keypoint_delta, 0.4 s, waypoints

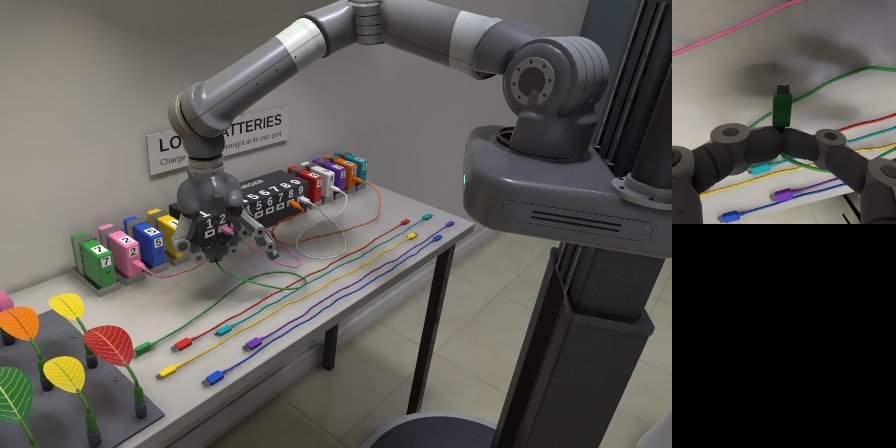R -188 521 840, 7 100 -1, 88 -5 48, 0, tips 0 -13 159, 30 102 172, 0 6 162, -30 103 172. Base. Camera 608, 4 46 89, 100 -8 0

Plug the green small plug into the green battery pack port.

R431500433502501497496501505t500521485i500498501m500467473r500497502 B500500500
